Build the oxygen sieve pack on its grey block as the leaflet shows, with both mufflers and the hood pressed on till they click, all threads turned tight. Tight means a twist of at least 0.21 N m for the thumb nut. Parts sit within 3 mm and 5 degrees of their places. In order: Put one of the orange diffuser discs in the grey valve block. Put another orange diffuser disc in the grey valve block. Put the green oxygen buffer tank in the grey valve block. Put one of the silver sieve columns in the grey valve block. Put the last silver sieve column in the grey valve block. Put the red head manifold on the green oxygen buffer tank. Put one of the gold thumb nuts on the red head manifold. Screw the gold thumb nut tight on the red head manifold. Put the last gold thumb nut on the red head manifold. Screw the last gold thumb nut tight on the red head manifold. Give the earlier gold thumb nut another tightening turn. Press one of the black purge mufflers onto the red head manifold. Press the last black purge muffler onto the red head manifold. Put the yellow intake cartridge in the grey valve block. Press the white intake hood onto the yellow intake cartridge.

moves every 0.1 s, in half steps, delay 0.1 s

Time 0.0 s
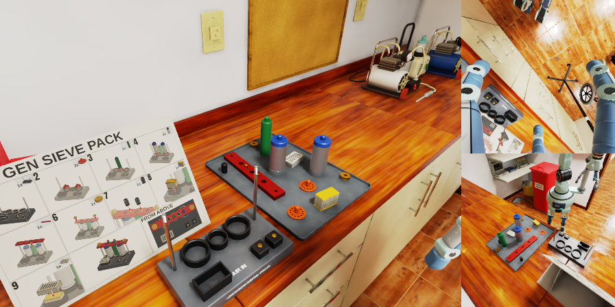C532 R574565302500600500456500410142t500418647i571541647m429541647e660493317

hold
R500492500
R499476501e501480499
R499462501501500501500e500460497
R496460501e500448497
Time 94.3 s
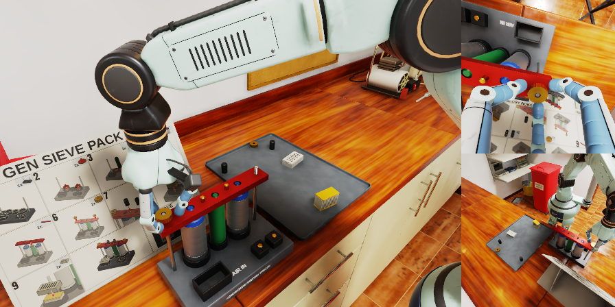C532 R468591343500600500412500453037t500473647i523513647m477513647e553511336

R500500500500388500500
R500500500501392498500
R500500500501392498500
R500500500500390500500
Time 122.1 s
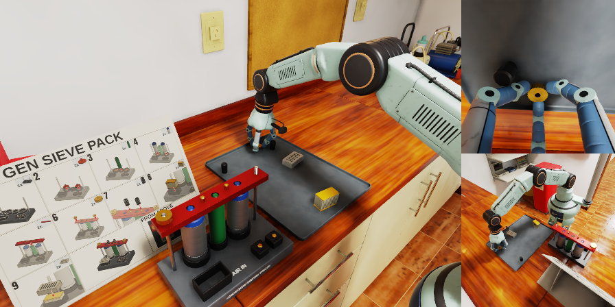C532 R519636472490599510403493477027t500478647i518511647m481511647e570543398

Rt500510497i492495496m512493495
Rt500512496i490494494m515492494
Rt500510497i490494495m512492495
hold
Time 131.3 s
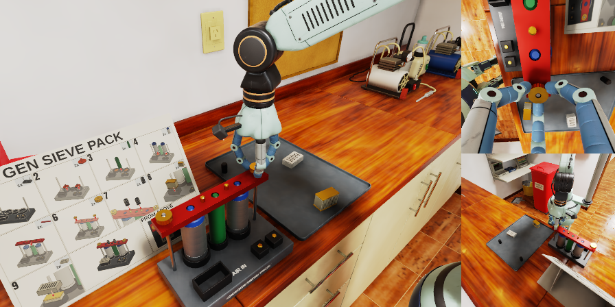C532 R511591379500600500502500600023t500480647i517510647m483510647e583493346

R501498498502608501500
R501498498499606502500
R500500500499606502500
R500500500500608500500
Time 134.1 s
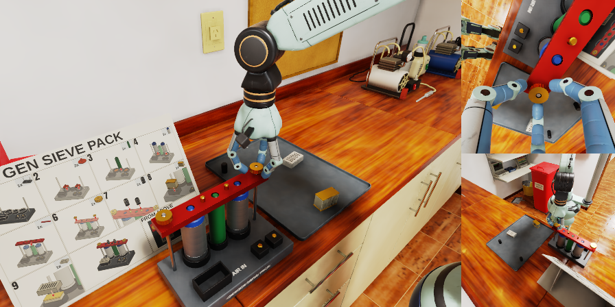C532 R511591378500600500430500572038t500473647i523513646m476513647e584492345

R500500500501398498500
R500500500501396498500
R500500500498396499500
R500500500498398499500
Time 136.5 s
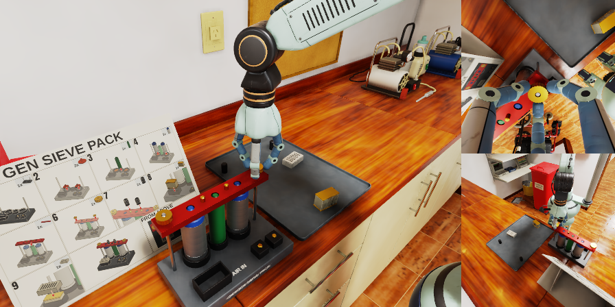C532 R511591378500600500578500438028t500478647i519511647m481511647e583493345

R500500500500512500500i499500500m504497500
R500502500500550500500t500505498i496498498m503498498
R500502500502588501500t500510496i490495495m509494495
R500500500502606501500t500514494i484492492m514491492
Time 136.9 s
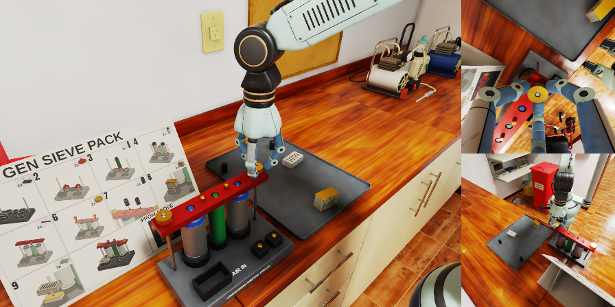C532 R511591378500600500559500419026t500478647i518510647m483510647e583493345

R500500500500610500500t500515494i483491491m516490491
R500500500500608500500t500514494
R500500500500610500500
R501500498500610500500
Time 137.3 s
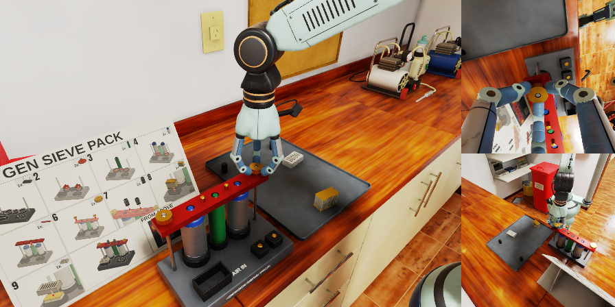C532 R511592379500600500481500402023t500480647i517510646m484510646e583493345

R501500498500610500500
R500500500500610500500
R500500500500608500500
R501500498500610500500
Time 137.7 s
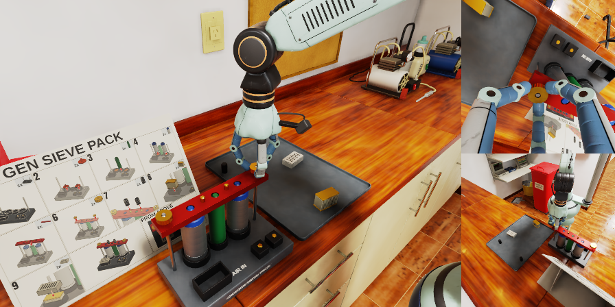C532 R511592379500600500415500447023t500480647i517510646m483510646e583493345

R501500498500610500500
R501500498499610502500
R501500498499610502500
R501500498500610500500
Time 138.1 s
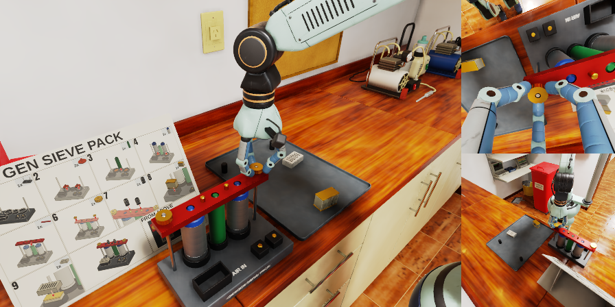C532 R511592379500600500404500527023t500480646i517510646m483510646e583493346

R501500498500608500500
R501500498500610500500
R501500498500610500500
R501500498500610500500
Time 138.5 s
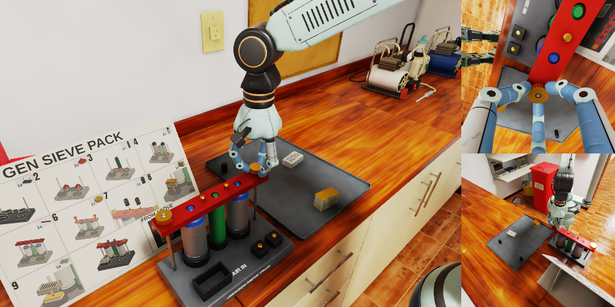C532 R511592379500600500455500589023t500480646i517510646m483511646e583493346

R501500498502608501500
R500500500502610501500
R500500500500610500500
R500500500500610500500m515488491
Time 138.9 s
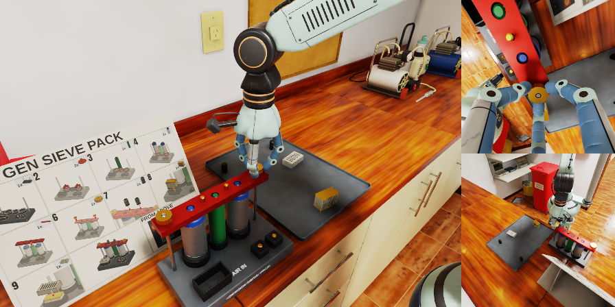C532 R511592379500600500535500594023t500480646i517510646m484511646e583493345

R501500498502610501500
R501500498502608501500
R500500500500610500500
R500500500500610500500
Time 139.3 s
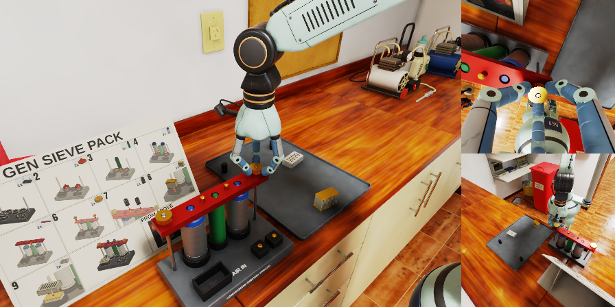C532 R511592379500600500593500538023t500480646i517510646m483510646e583493345

R501500498500602500500
R501500498500564500500
hold
Rt500511496i487492494m513491493
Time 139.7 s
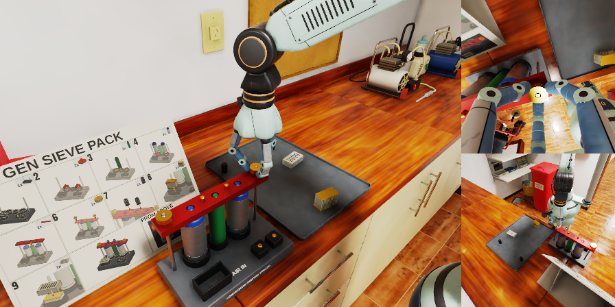C532 R511592379500600500598500479023t500480646i517510646m483510646e583493346

Rt500509496i489494495m511493494
Rt500507497i491495496m509494496
Rt500503499i497498499m503498499
R500500500500490500500t500499500i501501500m499500500
R500500500500450500500t500497500i502502500m497502500
R500500500500410500500t500496500i504502500m496503500
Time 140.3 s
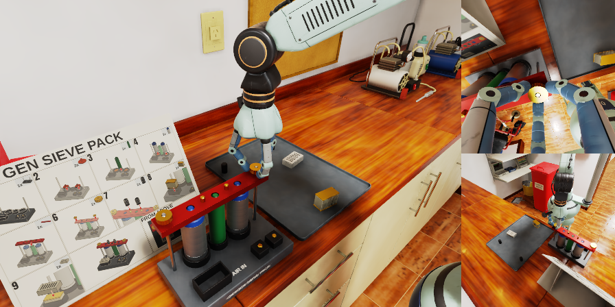C532 R511592378500600500598500483026t500479647i518511647m482510647e583493346

R500500500500394500500t500495500i505502500m495503500
R500500500500392500500
R500500500500390500500t500499500i502501500m498501500
R500500500500390500500
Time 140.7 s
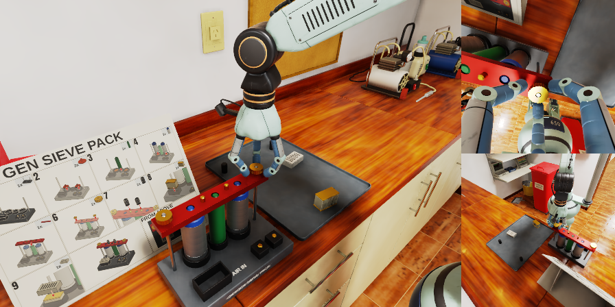C532 R511592378500600500584500554036t500473647i523513647m478513647e583493345

R500500500500390500500
R500500500500390500500
R500500500498390499500
R500500500498390499500
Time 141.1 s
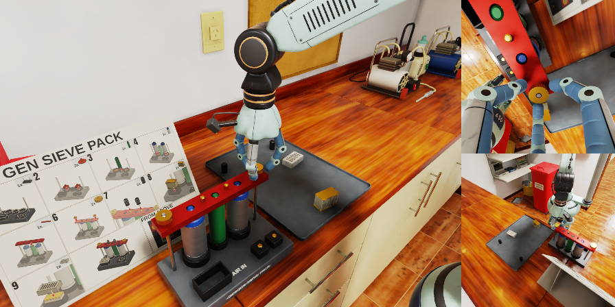C532 R511592378500600500517500599037t500474647i523513647m477513647e584492345

R500500500500390500500
R500500500500390500500
R500500500501392498500
R500500500501390498500
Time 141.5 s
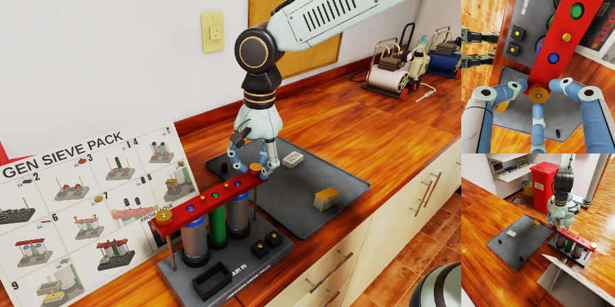C532 R511592378500600500439500579037t500474647i523513647m477513647e584492345

R500500500500390500500
R500500500498390499500
R500500500498390499500
R500500500500390500500
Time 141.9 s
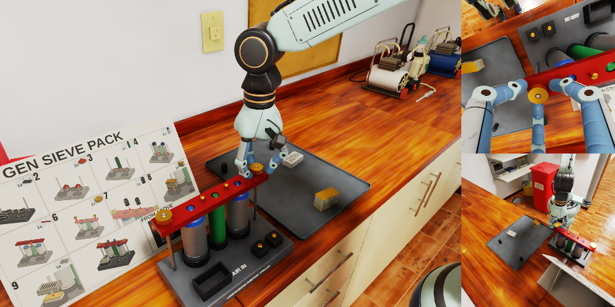C532 R511592378500600500400500508037t500474647i523513647m477513647e583493345

R500500500500390500500
R500500500500390500500
R500500500500390500500
R500500500501390498500
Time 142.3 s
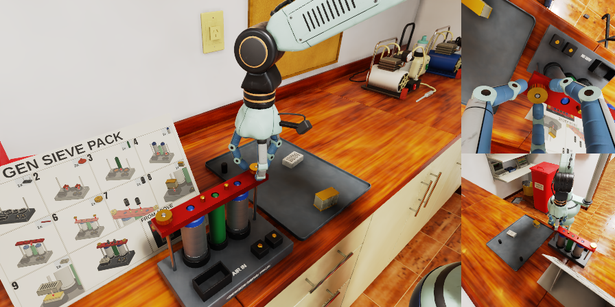C532 R511592378500600500427500432037t500474647i523513647m477513647e583493345

R500500500501390498500
R500500500500390500500
R500500500500390500500
R500500500500390500500
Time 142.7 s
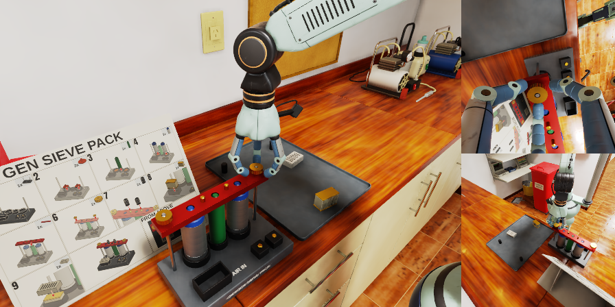C532 R511592378500600500501500400037t500474647i523513647m477513647e583493345

R500500500500388500500
R500500500500398500500
R500500500500438500500
R500500500500478500500
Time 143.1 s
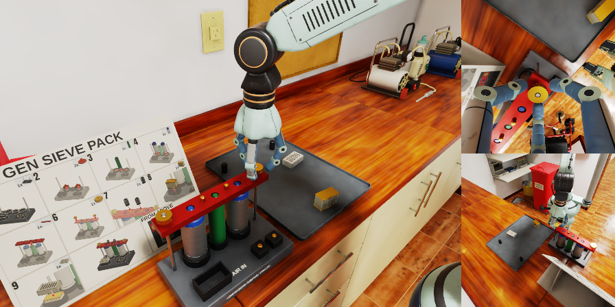C532 R511592378500600500574500432037t500474647i523513647m477513647e583493345

hold
hold
R500500500500502500500t500506500i496498500m504497500
R500500500500504500500
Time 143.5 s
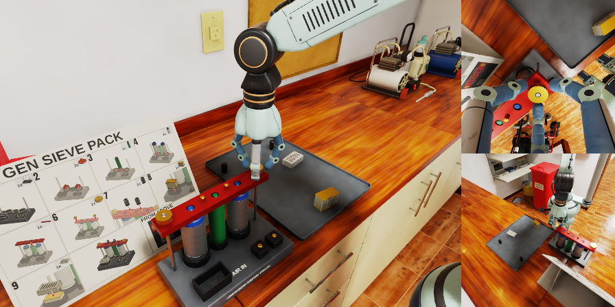C532 R511592378500600500580500440037t500474647i523513647m477513647e583493345

R500500500500506500500t500506500i496498500m504497500
Rt500501500i495497500m505498500
R501500498500504500500t500501499m505498500
R501500498500512500500i499500500m502499500
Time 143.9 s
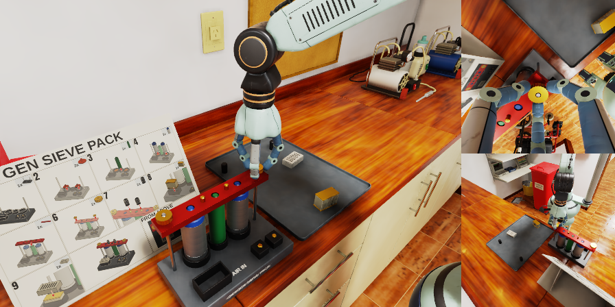C532 R511592378500600500578500437027t500479647i519511647m481510647e583493345

R500500500500550500500t500508497i494497497m505497497
R500502500500588500500t500513495i487494494m511493494
R500502500500604500500t500516494i483491491m515490491
R500500500500610500500
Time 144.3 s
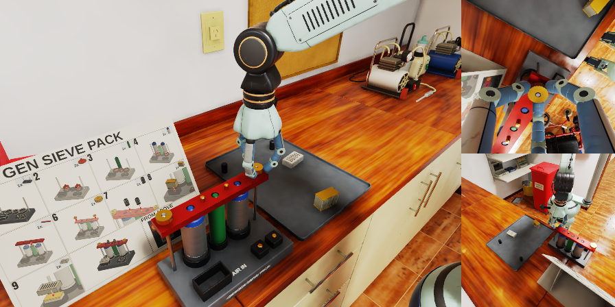C532 R511592378500600500551500414024t500479647i518510647m483510646e583493345

R501500498500610500500
R501500498500608500500
R501500498500608500500
R501500498500608500500
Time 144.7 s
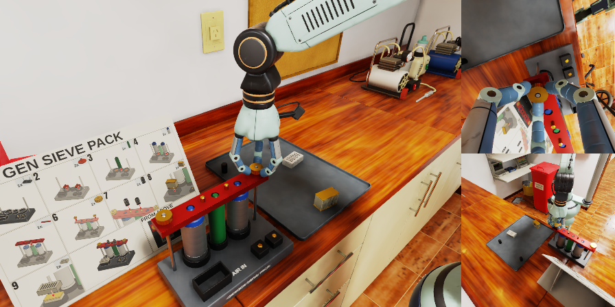C532 R511592379500600500471500404023t500480647i517510646m483509646e583493346

R501500498500612500500
R501500498500610500500
R501500498500608500500
R501500498499610502500
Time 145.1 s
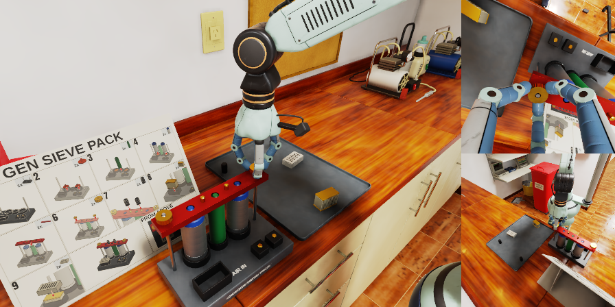C532 R511592379500600500410500456023t500480647i517510646m483509646e583493346

R501500498501610503500
R501500498500610500500
R499500497500608500500
R499500497500610500500
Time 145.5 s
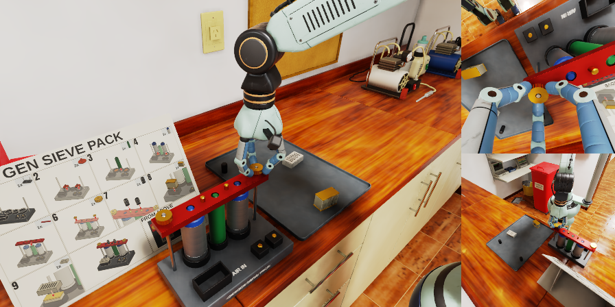C532 R511592379500600500407500536023t500481647i517511646m483510646e583493346

R499500497499610502500i486489492m516490491
R500500500499610502500
R500500500502610501500
R499500497502608501500
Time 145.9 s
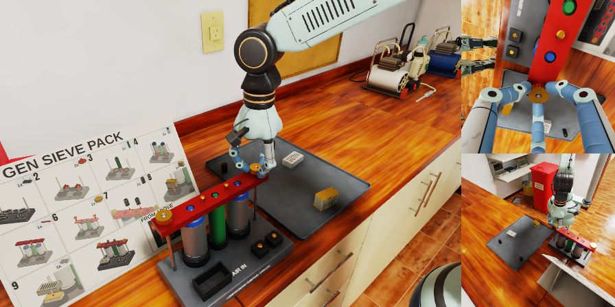C532 R511592378500600500464500593023t500481647i517511646m483510646e583493346

R499500497500610500500
R500500500500610500500
R500500500500610500500
R500500500502610501500
